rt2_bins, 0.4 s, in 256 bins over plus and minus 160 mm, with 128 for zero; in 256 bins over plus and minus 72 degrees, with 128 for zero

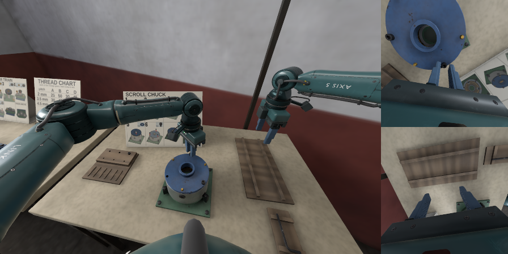R 508 -272 201, 0 0 -100, -100 4 0, 71. L 474 9 132, 0 0 -100, 80 61 0, 20. Base. Camera 116 2 523, 80 2 -60, 2 -100 0

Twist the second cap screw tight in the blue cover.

0 128 128 128 128 128 128 90 128 128 127 128 128 193 209 128 128 128
